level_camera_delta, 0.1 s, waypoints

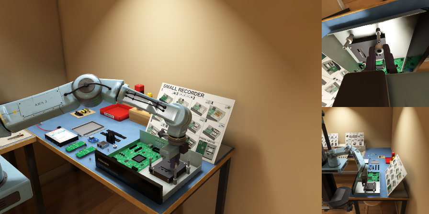R 67 558 839, 1 100 0, -64 1 -77, 17. Base. Camera 656, 1 37 93, 100 -2 0

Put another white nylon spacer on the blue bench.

R460485549500499501483 B500500500
